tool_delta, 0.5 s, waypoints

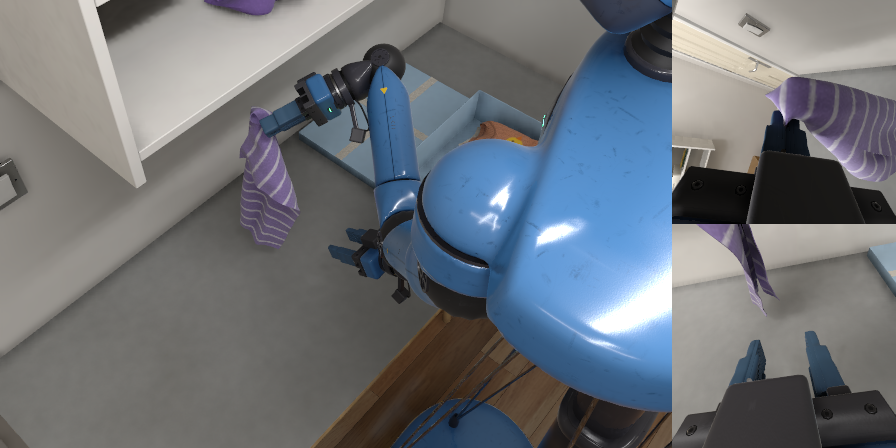R 34 1177 863, -68 47 57, 64 0 77, 45. L -103 899 912, -88 38 -28, 23 87 44, 4. Base. Camera 1333, 1 79 61, 100 -1 0

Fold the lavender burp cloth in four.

L500500500500500500502 B500500500
